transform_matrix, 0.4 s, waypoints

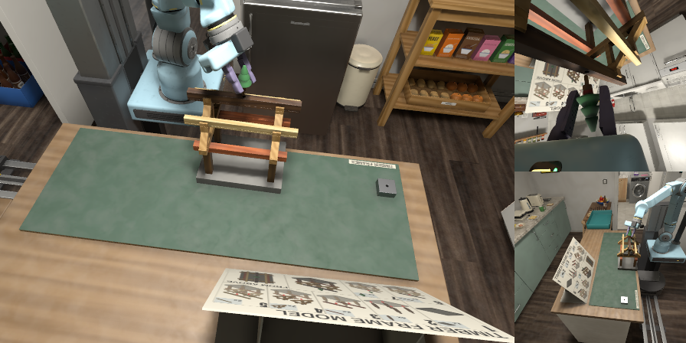R 333 -344 287, 49 -29 -82, 52 86 1, 30. Camera 396 -907 727, -3 60 -80, 99 11 4
matrix: -0.700 0.518 0.493 0.333 0.429 0.856 -0.289 -0.344 -0.571 0.009 -0.821 0.287; gripper: 0.030

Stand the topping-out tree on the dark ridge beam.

matrix: -0.686 0.525 0.504 0.333 0.451 0.850 -0.272 -0.343 -0.571 0.041 -0.820 0.282; gripper: 0.025
